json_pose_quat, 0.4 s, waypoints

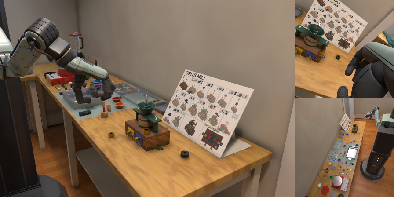R 700 337 1048, 1 5 -100, 15 99 5, 16, tips 23 32 128, 23 81 130, 8 52 90, -13 48 80. Base. Camera 1449 130 1327, -83 44 -33, 47 88 0
{"arm": {"position": [0.700, 0.337, 1.048], "rotation": [0.003, 0.073, 0.997, 0.026], "gripper": 0.016, "thumb": [0.023, 0.032, 0.128], "index": [0.023, 0.081, 0.130], "middle": [0.008, 0.052, 0.090], "ring": [-0.013, 0.048, 0.080]}, "base": [0.000, 0.000, 0.000]}

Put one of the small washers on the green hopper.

{"arm": {"position": [0.701, 0.337, 1.047], "rotation": [0.003, 0.073, 0.997, 0.025], "index": [0.023, 0.081, 0.129], "ring": [-0.013, 0.048, 0.079]}, "base": [-0.082, 0.000, -0.010]}
